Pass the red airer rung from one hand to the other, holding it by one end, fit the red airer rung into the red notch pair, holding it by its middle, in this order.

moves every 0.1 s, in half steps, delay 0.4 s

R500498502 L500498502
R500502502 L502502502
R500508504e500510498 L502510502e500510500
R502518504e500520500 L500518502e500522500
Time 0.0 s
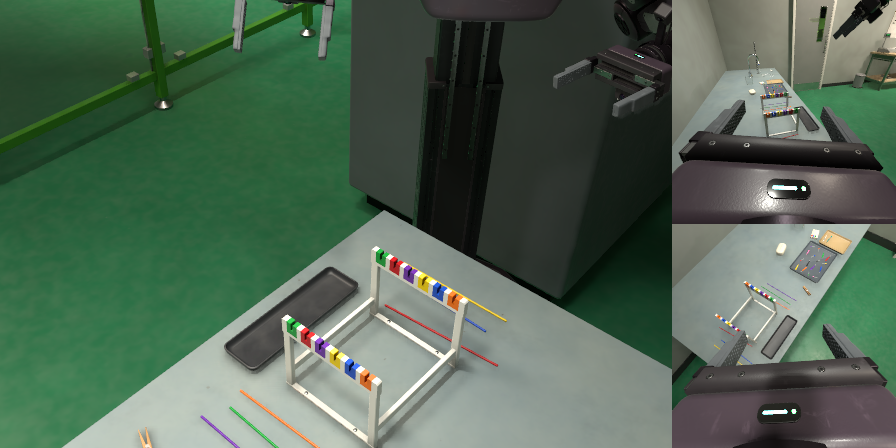C540 R482636508490573433400494508110e458571622 L597658517417507445446509584110e656675626

R502526502e500530500 L500526502e500532498
R500534502e500536500 L500534502e500538500
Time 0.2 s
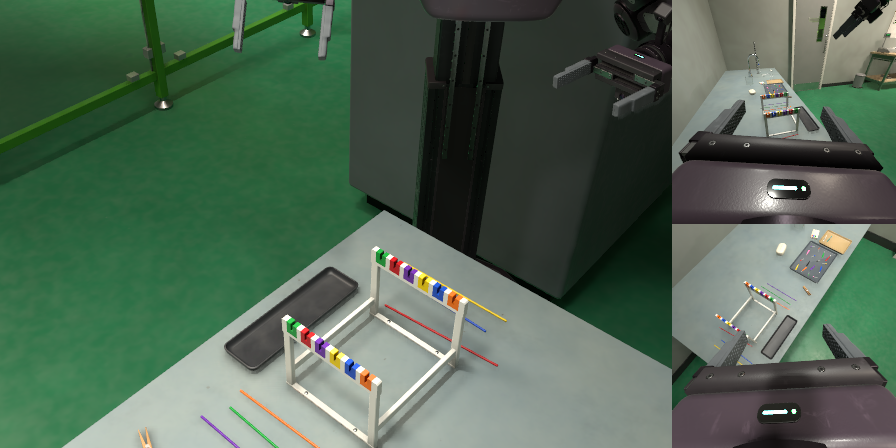C540 R482636508490573433400494508110e458571622 L597658517417507445446509584110e656675626

R500542502e500540498 L502544502e500540502
R500550502e498542496 L502552504e498540504
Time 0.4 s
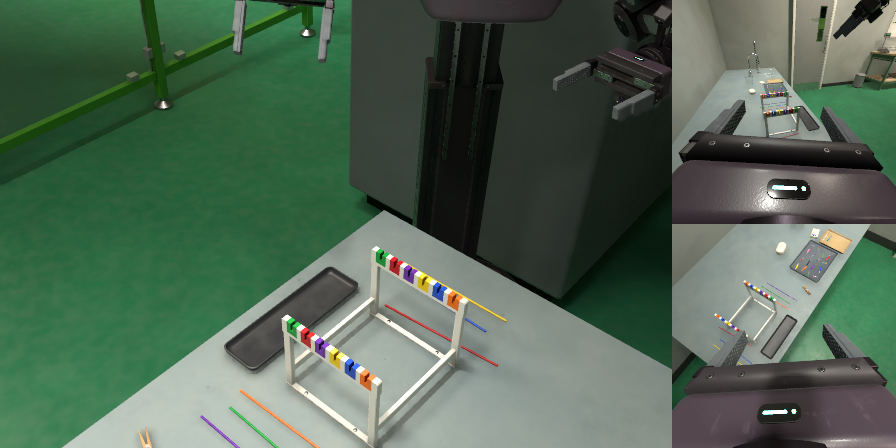C540 R482637508490573433400494508110e458572622 L597660517417507445446509584110e656675626

R502548504e498544496 L500548504e498540502
R502542504e498542498 L500540502e500540500
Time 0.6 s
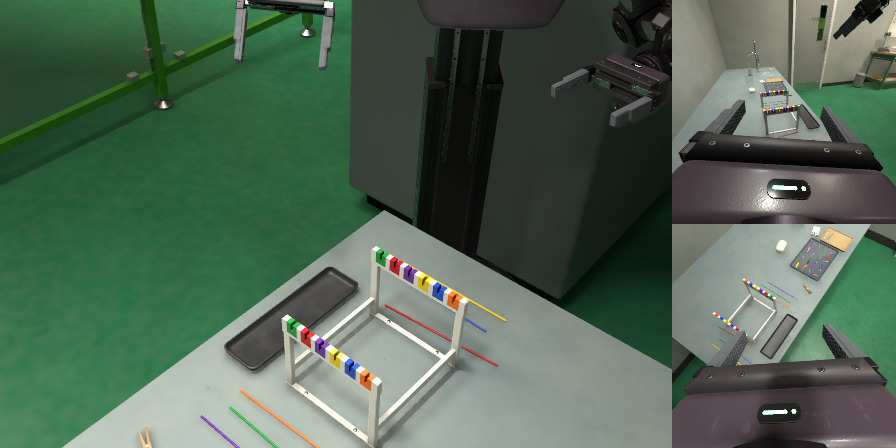C540 R482641508490573433400494508110e458575622 L597663517417507445446509584110e656679626

R502538502e500540498 L500538502e502540498
R502538502e500540498 L502540502e502542498
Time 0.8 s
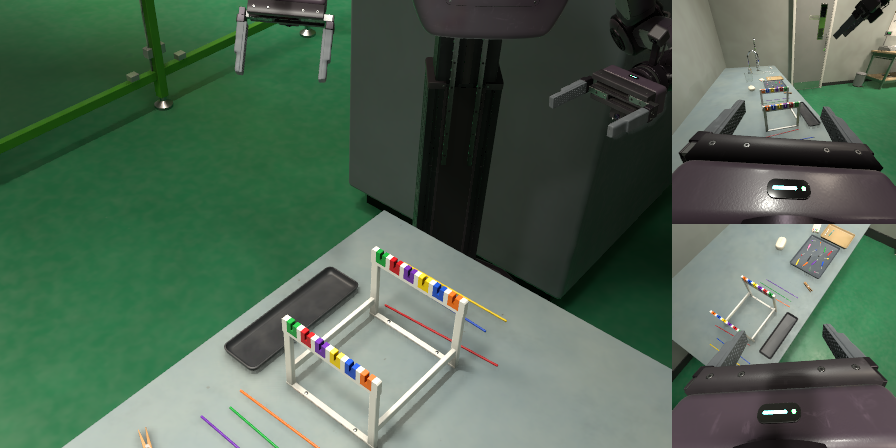C540 R482646508490573433400494508110e458579622 L597668517417507445446509584110e656683626

R500540502e500540500 L502540502e500542500
R500538502e500540500 L502538502e500540498
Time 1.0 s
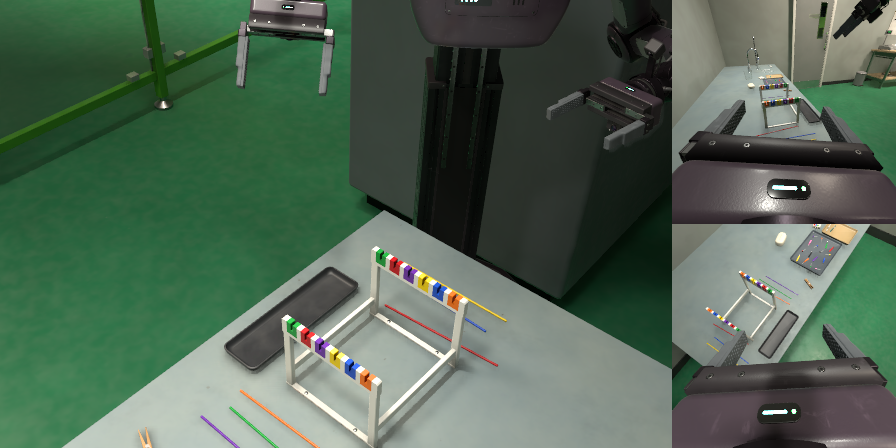C540 R482652508490573433400494508110e457584621 L597674517417507445446509584110e656688627

R500534502e500538500 L500536502e500540498
R502536502e500538500 L500538502e500540500
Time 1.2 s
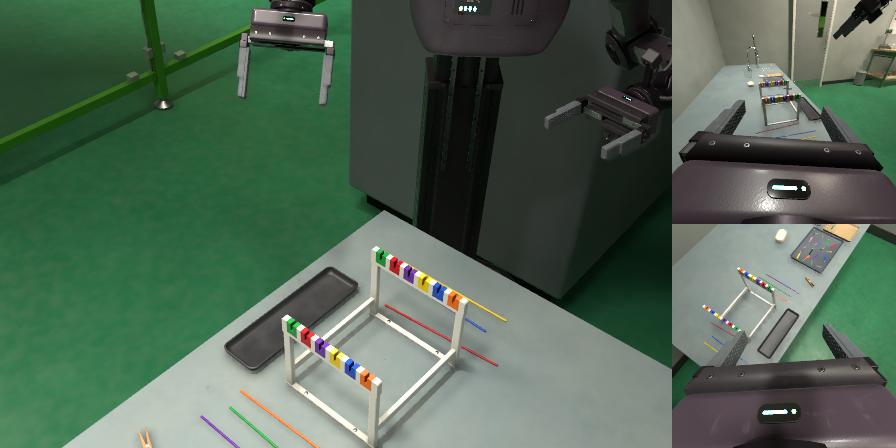C540 R482656508490573433400494508110e457589621 L597678517417507445446509584110e656692626

R502538502e500540500 L500538502e502540500
R500540502e500542500 L502540502e502542500
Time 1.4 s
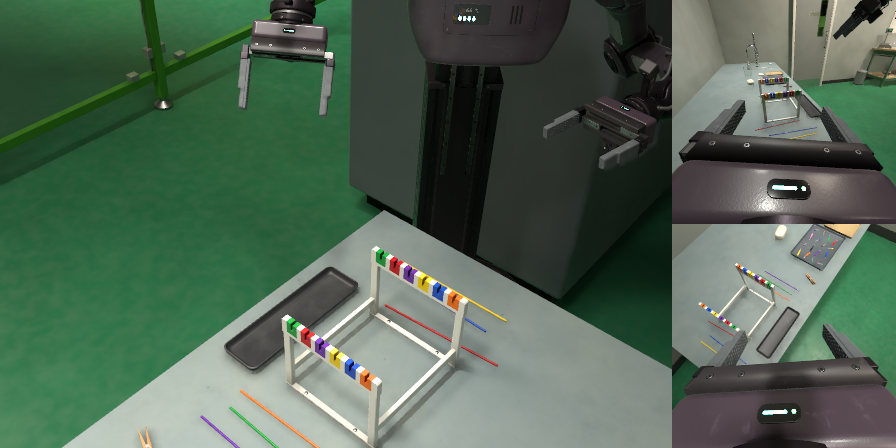C540 R482661508490573433400494508110e457593621 L597683517417507445446509584110e656697626

R500540502e500542500 L502542502e500542500
R500540504e500542500 L500542502e498542500
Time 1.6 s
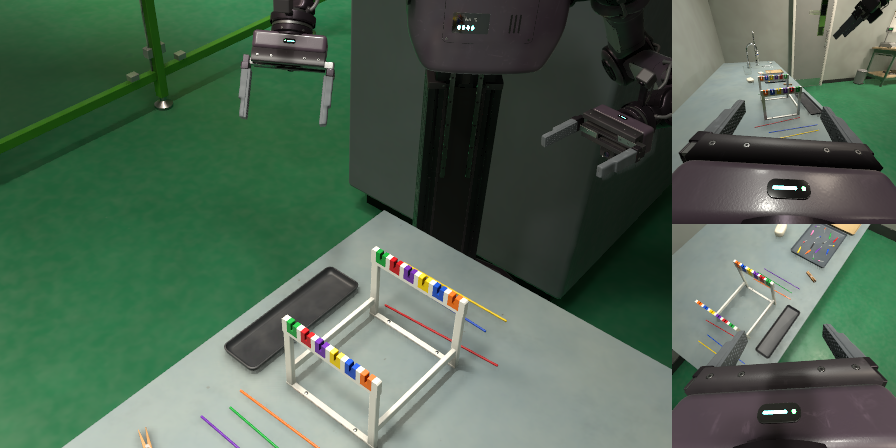C540 R482665508490573433400494508110e457598621 L597687517417507445446509584110e656701626

R502538504e500540500 L500538502e500542498
R502536502e500540500 L500536502e502542498
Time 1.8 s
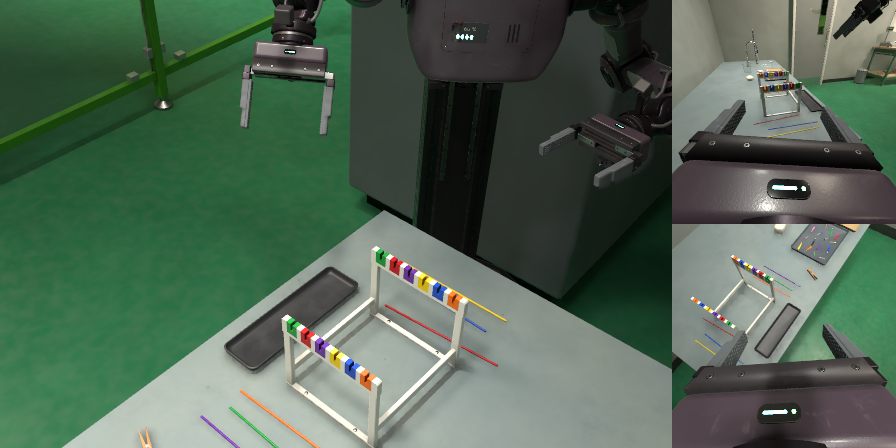C540 R482669508490573433400494508110e457602621 L597692517417507445446509584110e656705626

R500540502e500540498 L500538502e502540500
R500540502e500540500 L502540502e500540500
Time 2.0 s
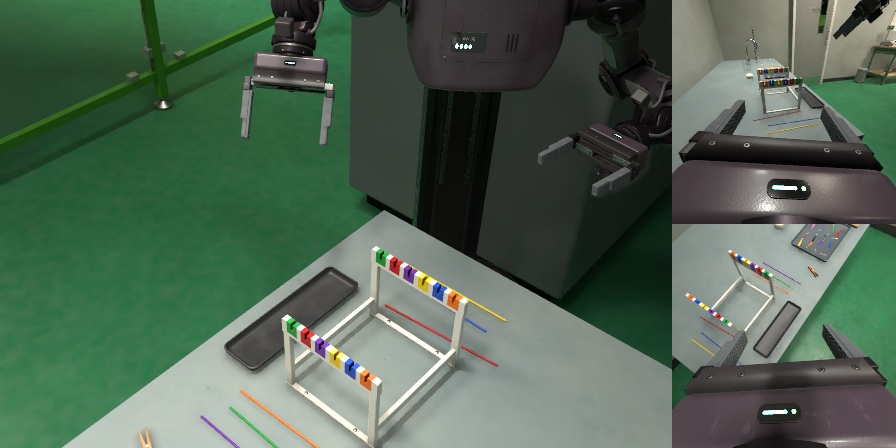C540 R482674508490573433400494508110e457607621 L597696517417507445446509584110e656710626

R502538502e500540500 L502538502e500540500
R500538502e500540500 L500538502e500542500
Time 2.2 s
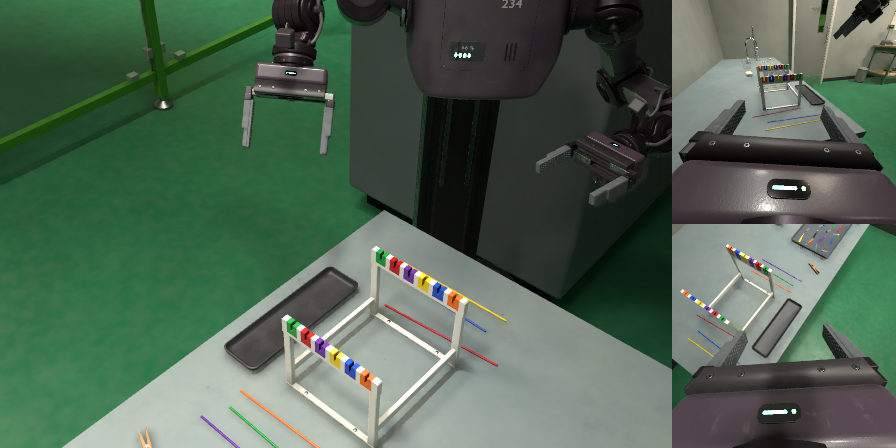C540 R482678508490573433400494508110e457611621 L597701517417507445446509584110e656715626

R500538502e500540500 L500540502e500540500
R500536502e500540500 L500538502e500540500
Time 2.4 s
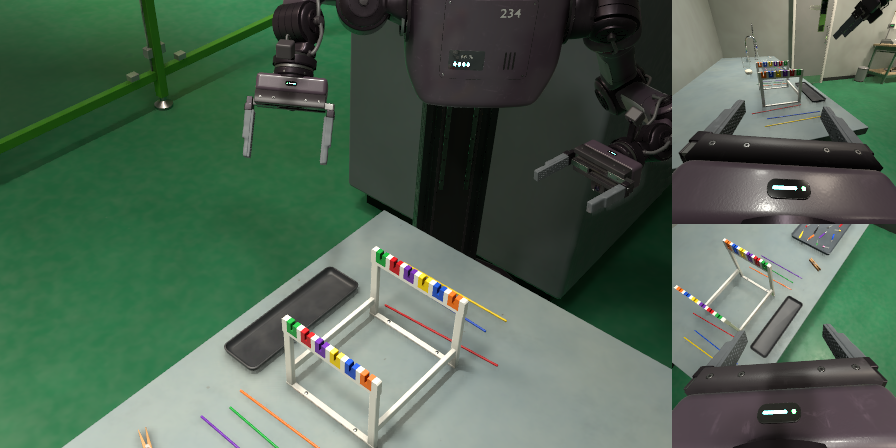C540 R482682508490573433400494508110e457616621 L597704517417507445446509584110e656719626

R502532502e500540500 L502532502e502540498
R502524502e502536504 L502524502e502540496
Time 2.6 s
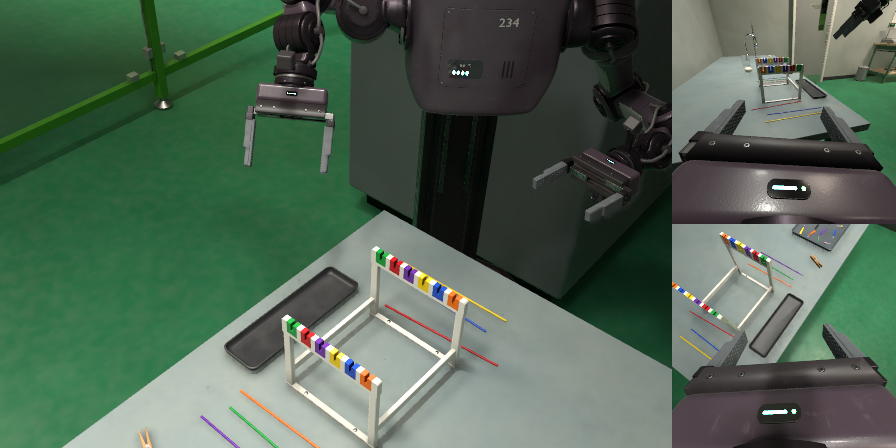C540 R482686508490573433400494508110e457620621 L597709517417507445446509584110e656724626

R500514502e502522502 L500516502e502526496
hold
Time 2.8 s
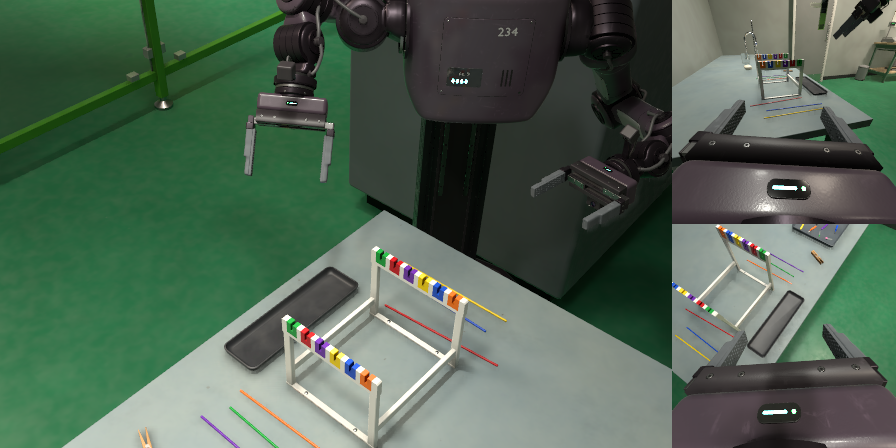C540 R482691508490573433400494508110e457625621 L597713517417507445446509584110e656728626

R500500502
hold
